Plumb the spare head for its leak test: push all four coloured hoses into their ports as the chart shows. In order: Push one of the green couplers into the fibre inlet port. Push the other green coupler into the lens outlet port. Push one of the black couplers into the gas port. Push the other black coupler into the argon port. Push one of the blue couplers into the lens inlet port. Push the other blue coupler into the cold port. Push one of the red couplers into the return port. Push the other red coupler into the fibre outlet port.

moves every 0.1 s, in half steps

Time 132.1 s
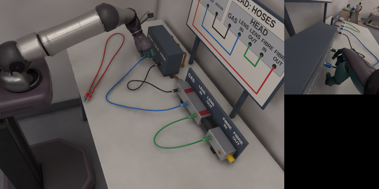C547 R528701509537592514536499407039t516511617i515586622m506544574r490540565l479539559e476618451

R431426456502530498500
R420436443500550496500i500503502
R417454434501564494500
R416472428499574494500t499499500i500502500e494480495
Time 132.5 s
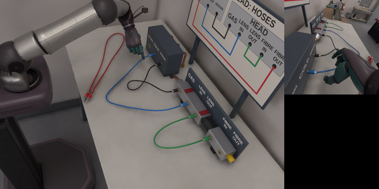C547 R515691499542591503506500400047t515505624i515590625m506544574r490540566l479539559e475608447

R416480426499578494500e484466502
R416486424499578494500t500499500e479460506
R416490424497578494500e484466496
R418494424496578496500e487468490
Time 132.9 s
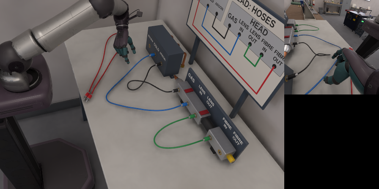C547 R501689485543589482461500408048t515504624i515590624m506544574r490540566l479539559e472602447

R418496424496580496500e492472481
R418500424496580496500
R418502424494580495500
R420506422494578497500
